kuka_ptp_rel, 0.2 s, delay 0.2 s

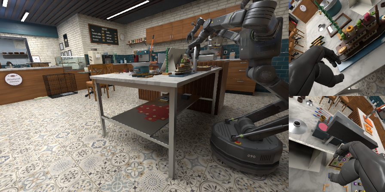R joints 140 56 -105 84 79 -93 54, 543 -413 1142, 0 -1 -100, 84 -54 1, 42, tips 15 18 125, 24 75 125, 6 75 125, -10 40 66, -21 39 59. L joints 108 68 -89 124 76 -67 41, 461 229 951, 0 -1 -100, -94 34 -1, 25, tips 15 -27 125, 24 -67 125, 6 -67 125, -10 -41 66, -22 -39 59. Torso joints 209. Base. Camera 404 1300 934, 40 -88 -27, -91 -40 -4

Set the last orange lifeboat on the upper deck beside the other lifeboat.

R: PTP_REL {A1 -2.74, A2 5.85, A3 -0.32, A4 0.72, A5 -2.46, A6 4.04, A7 -3.58}
R: GRIP(42.1)
L: PTP_REL {A1 -0.03, A2 -0.03, A3 -0.02, A4 -0.08, A5 0.00, A6 0.04, A7 -0.04}
